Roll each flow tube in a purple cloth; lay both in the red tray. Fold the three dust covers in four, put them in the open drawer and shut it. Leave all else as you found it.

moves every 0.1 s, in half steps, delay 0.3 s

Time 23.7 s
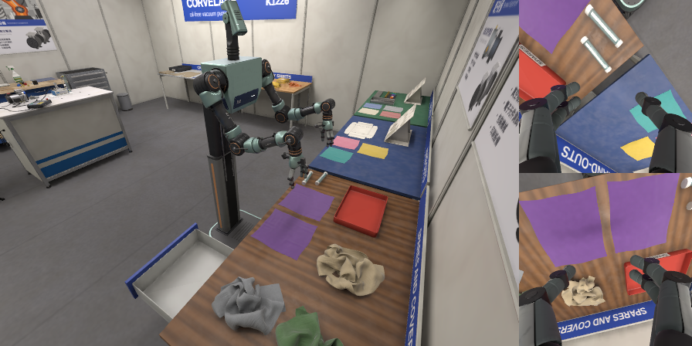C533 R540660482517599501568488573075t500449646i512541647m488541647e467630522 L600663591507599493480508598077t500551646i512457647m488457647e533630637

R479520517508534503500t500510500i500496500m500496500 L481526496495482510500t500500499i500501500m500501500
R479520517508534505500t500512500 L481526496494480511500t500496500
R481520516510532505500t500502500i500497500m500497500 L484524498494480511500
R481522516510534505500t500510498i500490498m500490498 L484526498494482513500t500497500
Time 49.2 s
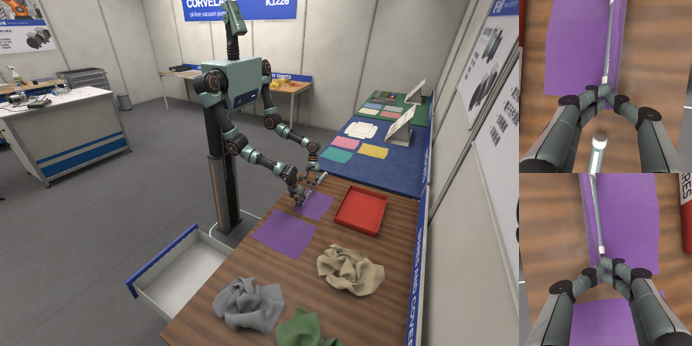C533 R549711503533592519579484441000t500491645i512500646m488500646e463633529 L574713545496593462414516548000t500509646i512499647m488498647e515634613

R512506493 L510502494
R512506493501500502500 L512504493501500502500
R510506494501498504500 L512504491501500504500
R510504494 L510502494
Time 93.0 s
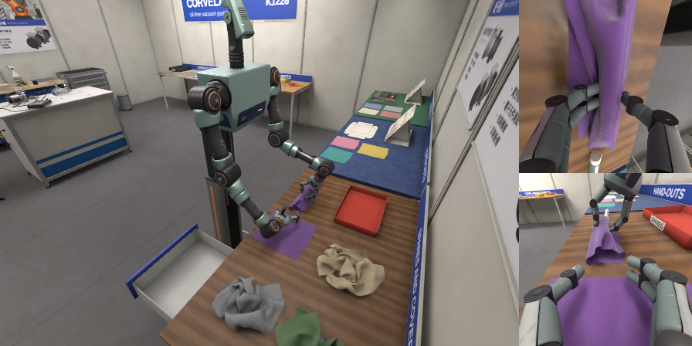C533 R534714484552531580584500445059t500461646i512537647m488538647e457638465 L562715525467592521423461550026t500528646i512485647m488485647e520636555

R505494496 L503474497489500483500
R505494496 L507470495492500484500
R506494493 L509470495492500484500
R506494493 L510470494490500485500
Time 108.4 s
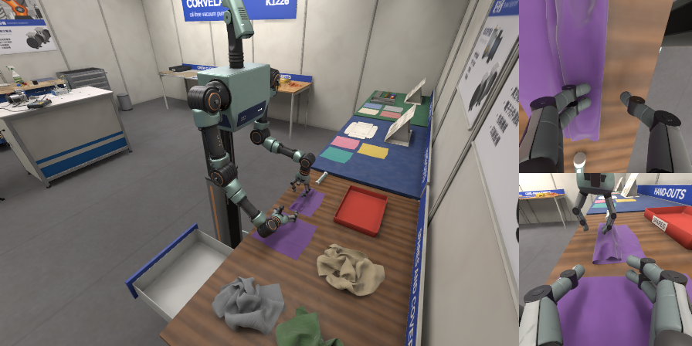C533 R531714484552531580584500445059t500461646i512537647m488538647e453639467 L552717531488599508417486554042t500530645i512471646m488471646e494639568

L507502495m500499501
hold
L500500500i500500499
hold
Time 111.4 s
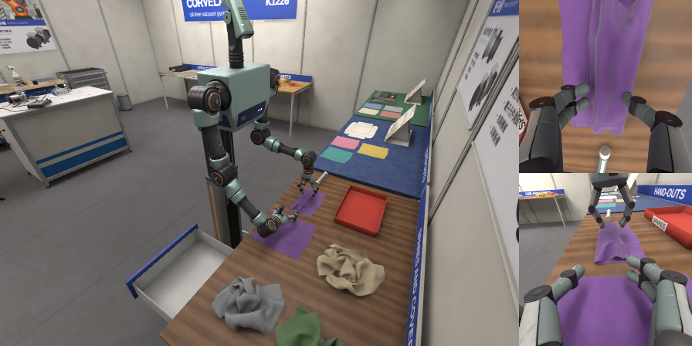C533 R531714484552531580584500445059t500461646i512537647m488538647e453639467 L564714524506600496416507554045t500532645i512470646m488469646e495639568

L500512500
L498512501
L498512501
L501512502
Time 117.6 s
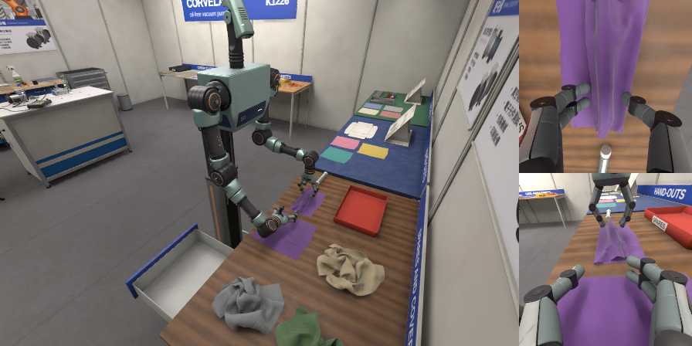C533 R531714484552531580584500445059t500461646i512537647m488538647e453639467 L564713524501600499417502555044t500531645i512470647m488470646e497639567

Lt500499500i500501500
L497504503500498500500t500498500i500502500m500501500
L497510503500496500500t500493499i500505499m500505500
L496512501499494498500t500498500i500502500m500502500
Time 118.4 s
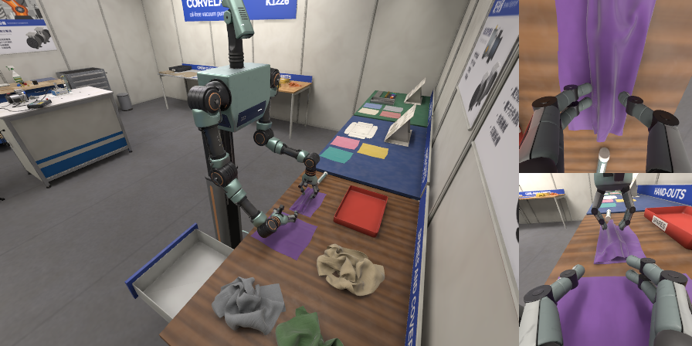C533 R531714484552531580584500445059t500461646i512537647m488538647e453639467 L564716524500600500415500553037t500527645i512473646m488473646e499639566

L498512501
L498514501
L500512500
L500512500
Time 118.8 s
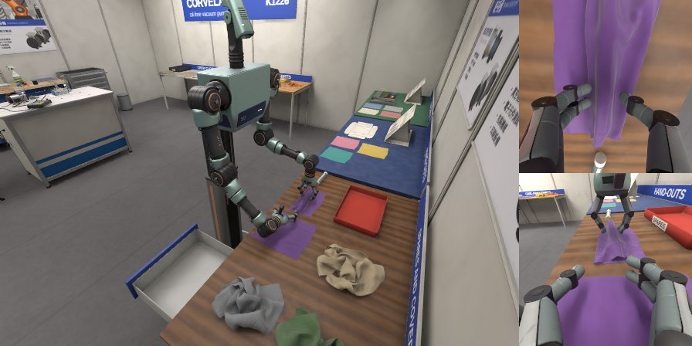C533 R531714484552531580584500445059t500461646i512537647m488538647e453639467 L564719524500600500413500550039t500529645i512472646m488472646e499639566

L498512501
hold
hold
hold
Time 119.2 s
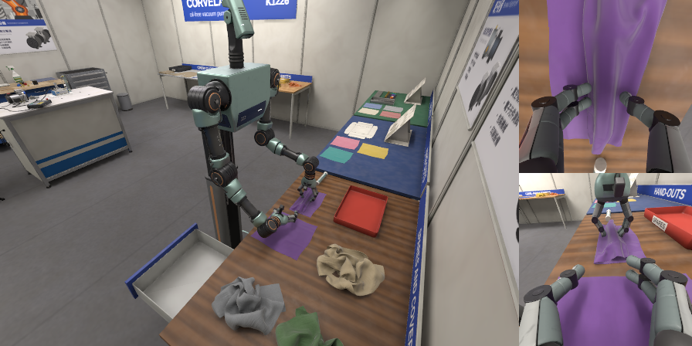C533 R531714484552531580584500445059t500461646i512537647m488538647e453639467 L564722524500600500413500550039t500529645i512472646m488472646e500639566

Lt500495500i500504500m500504500
hold
Lt500495500i500504500m500504500
Lt500495500i500504500m500504500
Lt500495500i500504500m500504500
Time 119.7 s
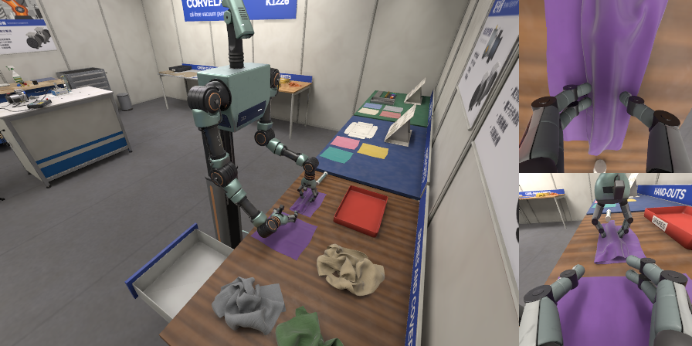C533 R531714484552531580584500445059t500461646i512537647m488538647e453639467 L564722524500600500413500550038t500528645i512473646m488473646e500639566

Lt500495500i500504500m500504500
Lt500495500i500505500m500505500
Lt500494500i500505500
Lt500498499i500506499m500506499
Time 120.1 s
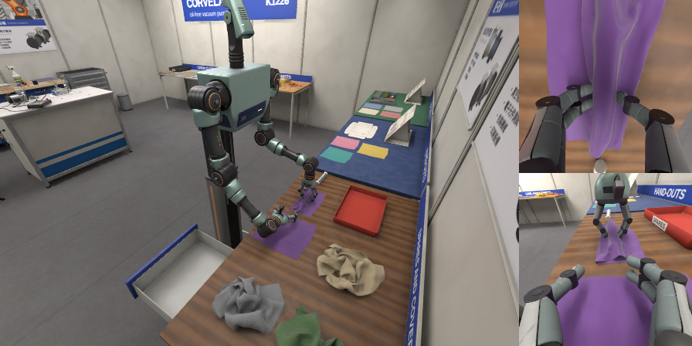C533 R531714484552531580584500445059t500461646i512537647m488538647e453639467 L564722524500600500413500550028t500523646i512477647m488477646e500639566

Li500507499m500507499
Li500507499
Lt500497499i500507499m500507499
Lt500497499i500507499m500507499
Lt500497499i500507499m500507499
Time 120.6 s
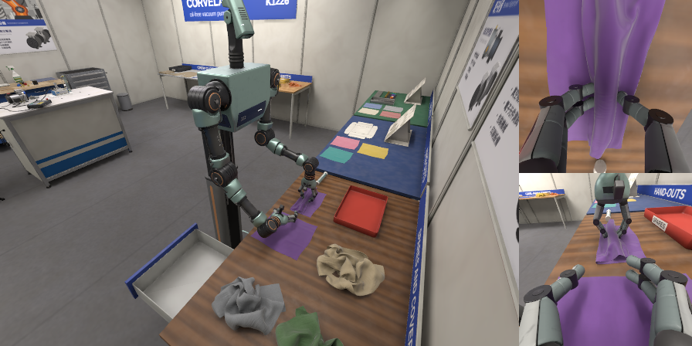C533 R531714484552531580584500445059t500461646i512537647m488538647e453639467 L564722524500600500413500550027t500524647i512479647m488479647e500639566

Li500508499m500507499
Lt500497499i500508499m500508499
Li500503499m500508499
Lt500497499m500509499
Lt500495498i500506498m500505498
Lt500489497i500510497m500508496
Lt500484495i500513495m500512494
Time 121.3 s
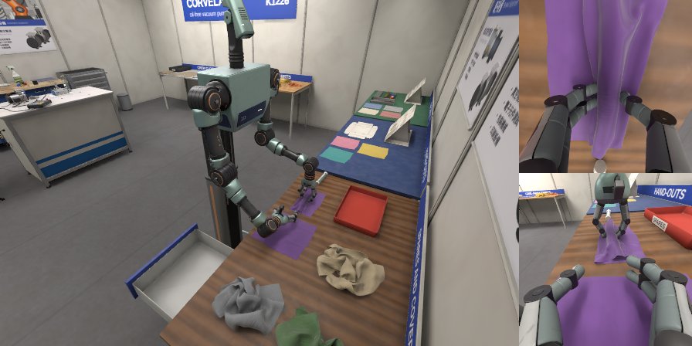C533 R531714484552531580584500445059t500461646i512537647m488538647e453639467 L564722524500600500413500550027t500527647i512483648m488483648e500639566

Lt500482495i500514495m500513495
Lm500513495
hold
hold
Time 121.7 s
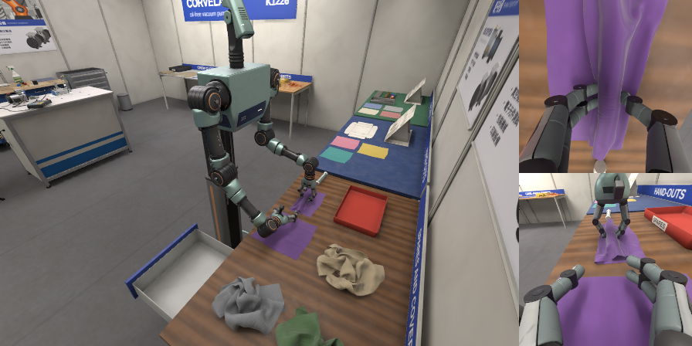C533 R531714484552531580584500445059t500461646i512537647m488538647e453639467 L564722524500600500413500550026t500527646i512484648m488484647e500639566

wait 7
L499494503
L499490503
L498488501
L496486501
L496486501
L496488501
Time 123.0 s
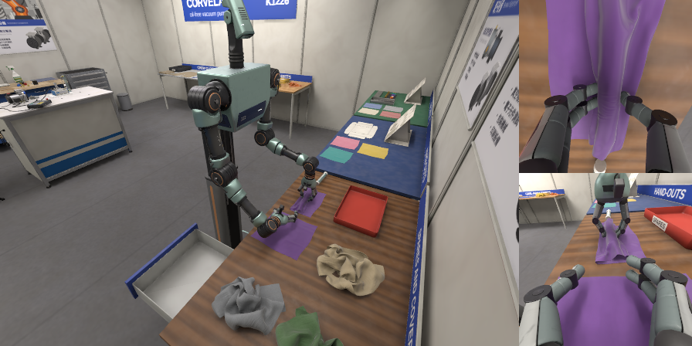C533 R531714484552531580584500445059t500461646i512537647m488538647e453639467 L564721524500600500413500550026t500527646i512484648m488484647e500639566

L498488501
L498488501
L498492501
hold
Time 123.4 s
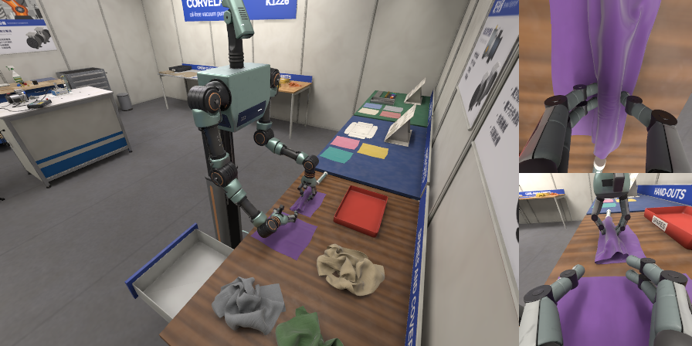C533 R531714484552531580584500445059t500461646i512537647m488538647e453639467 L563719524500600500413500550026t500527646i512484648m488484647e499639566

hold
L498496501501500502500
L497492503503502507500
L495488504507504512500
L493488505510504515500
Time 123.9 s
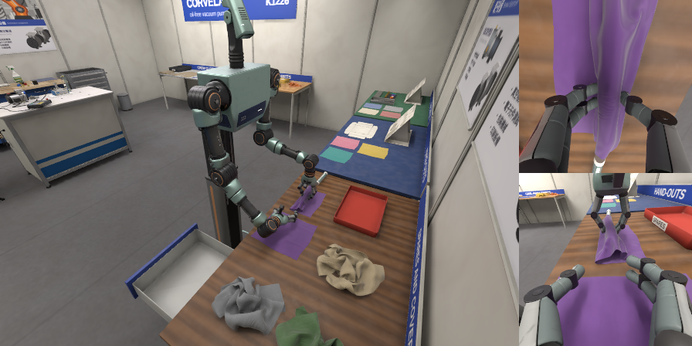C533 R531714484552531580584500445059t500461646i512537647m488538647e453639467 L563718524500600500413500550026t500527646i512484648m488484647e499639566

L493488503510504515500
L493488503508504516500
L493488503508504516500
L491494505511502517500
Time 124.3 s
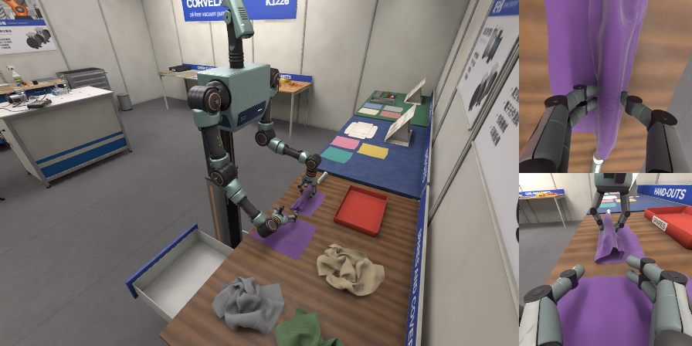C533 R531714484552531580584500445059t500461646i512537647m488538647e453639467 L562716525492600505415491552026t500527646i512484648m488484647e502639564

L491502505512500519500
L493504505512500519500
L493506505512500519500
L491506505511500517500
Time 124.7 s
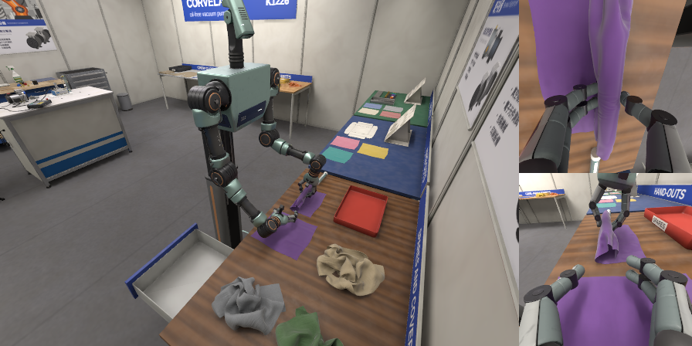C533 R531714484552531580584500445059t500461646i512537647m488538647e453639467 L560714525480597513418476553026t500527646i512484648m488484647e508639561

L491504505511500517500
L491504505511500517500
L491506505514500518500
L491508505514500518500
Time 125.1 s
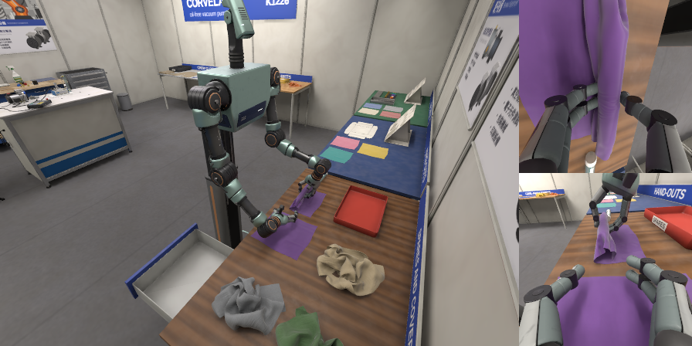C533 R531714484552531580584500445059t500461646i512537647m488538647e452639467 L559716527467592521423460550026t500527646i512484648m488484647e516638557

L493506505510500515500
L493504505
L493504505498500501500
L493504505496500495500
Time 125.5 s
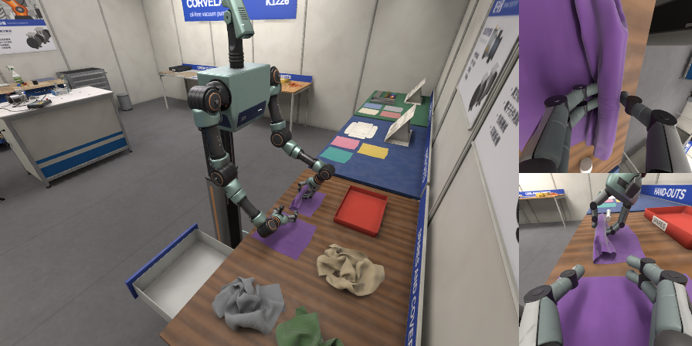C533 R531714484552531580584500445059t500461646i512537647m488538647e452639467 L557717528454584530429446545025t500527646i512484648m488484647e525635552

L495504504495500493500
L494504502496500495500
L496506501495500493500
L496504501493500488500
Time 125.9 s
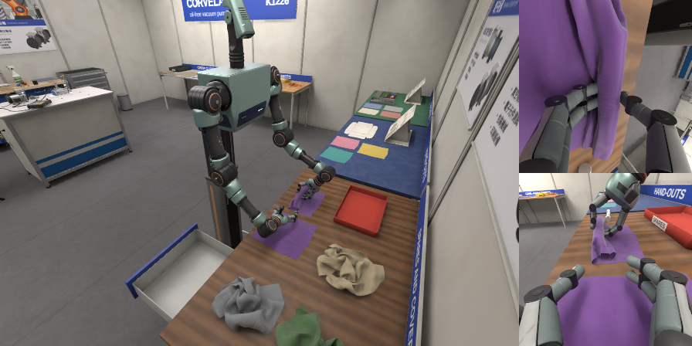C533 R531714484552531580584500445059t500461646i512537647m488538647e452639467 L556719529453583530430444545025t500527646i512484648m488484647e526635552

L494502502492500484500
L493500505488500481500
L495500504488500481500
hold
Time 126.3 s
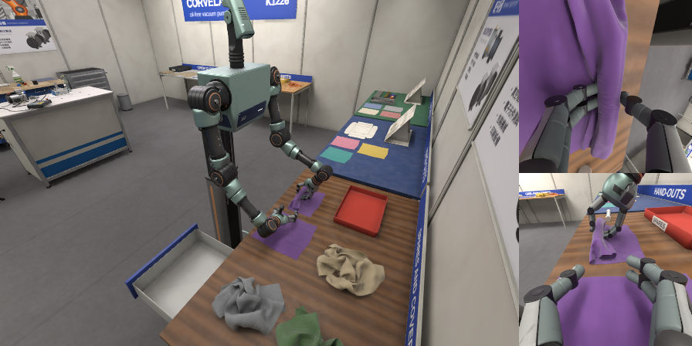C533 R531714484552531580584500445059t500461646i512537647m488538647e452639467 L555720529458587527427450547025t500527646i512484648m488484647e521636555

L498498501497500497500
hold
hold
hold
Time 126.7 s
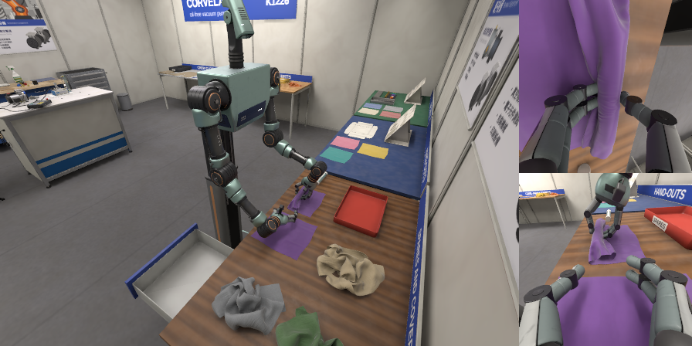C533 R530714485552531580584500445059t500461646i512537647m488538647e452639467 L555721529468593521422462550025t500527646i512484648m488484647e512638559

hold
L496496501t500486496i500510496m500509496
L494496502t500494498i500500498m500499498
L494496502t500501499i500491499m500490499
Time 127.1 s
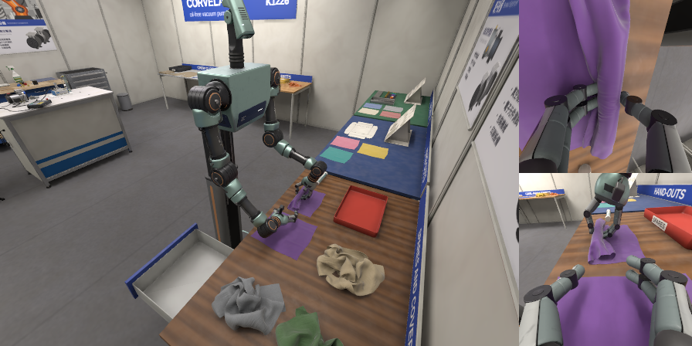C533 R531714484552531580584500445059t500461646i512537647m488538647e453639467 L555721529468593520422463550025t500527646i512484648m488484647e512638560

Lt500503499i500489499m500488499
Lt500504500i500489499m500489500
Li500494500m500494500
Li500498500m500498500
